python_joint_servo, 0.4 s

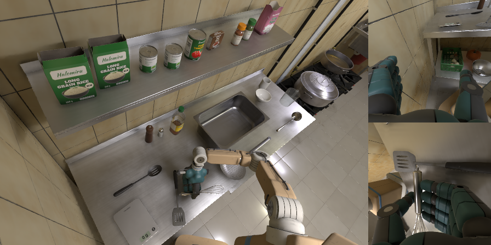R joints -11 57 105 80 -90 82, 297 -409 928, -9 40 -91, 27 -87 -41, 13, tips 0 -48 183, 43 -10 167, 14 -10 167, -14 -10 167, -43 -10 167. L joints -53 11 116 95 -36 -15, 227 223 888, 79 -43 -43, -52 -84 -12, 156, tips 0 97 180, 43 -93 183, 14 -93 183, -14 -93 183, -43 -93 183. Torso joints 652. Camera 515 -16 2130, -7 -58 -81, -97 -15 18
right.servo_j([-0.185, 0.993, 1.829, 1.392, -1.567, 1.429])
right.gripper.move(0.013)
right.move_thumb(0.000, -0.048, 0.183)
right.move_index(0.043, -0.010, 0.167)
right.move_middle(0.014, -0.010, 0.167)
right.move_ring(-0.014, -0.010, 0.167)
right.move_little(-0.043, -0.010, 0.167)
left.servo_j([-0.928, 0.196, 2.032, 1.657, -0.623, -0.265])
left.gripper.move(0.156)
left.move_thumb(0.000, 0.097, 0.180)
left.move_index(0.043, -0.093, 0.183)
left.move_middle(0.014, -0.093, 0.183)
left.move_ring(-0.014, -0.093, 0.183)
left.move_little(-0.043, -0.093, 0.183)
torso.move(0.652)

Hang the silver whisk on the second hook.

right.servo_j([-0.023, 1.041, 1.754, 1.481, -1.529, 1.598])
right.gripper.move(0.000)
right.move_thumb(0.000, -0.041, 0.182)
right.move_index(0.043, -0.014, 0.164)
right.move_middle(0.014, -0.014, 0.164)
right.move_ring(-0.014, -0.014, 0.164)
right.move_little(-0.043, -0.014, 0.163)
